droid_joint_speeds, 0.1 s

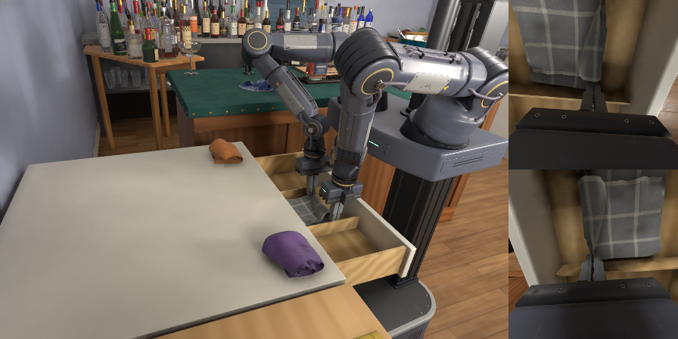R joints 18 85 18 124 -133 45 38, 262 -80 704, 1 10 -99, 100 -6 0, 2. L joints -3 82 8 121 -129 33 44, 271 63 703, 0 -6 -100, -100 7 0, 2. Torso joints 584. Base. Camera 837 680 1301, -37 -79 -49, -91 41 4

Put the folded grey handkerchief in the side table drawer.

[0.00, 0.00, 0.00, 0.00, 0.00, 0.00, 0.00, 0.78, 0.00, 0.00, 0.00, 0.00, 0.00, 0.00, 0.00, 0.78, 0.000, 0.000, 0.000, 0.00]
